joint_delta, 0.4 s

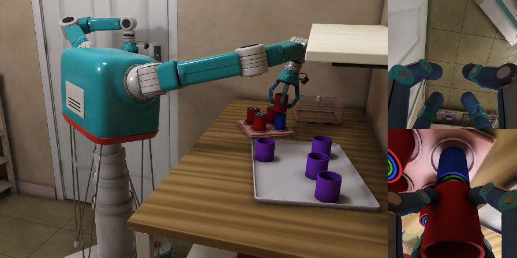R joints 95 65 -83 60 -70 108 -23, 518 -417 119, -30 4 -95, -75 -63 20, 46, tips 0 -29 123, 30 0 123, 0 30 123, -29 0 123. L joints 142 108 -118 131 -65 93 -45, 303 385 161, -1 0 -100, 0 -100 0, 31, tips 0 23 123, 22 0 123, 0 -22 123, -22 0 123. Torso joints 332. Base. Camera -526 -1282 474, 56 76 -33, 81 -59 1

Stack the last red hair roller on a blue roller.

R503485496478498499493484t500509497i488500496m500489496r511500496 L499500500500500500500501t500500500i501500500m500499500r499500500
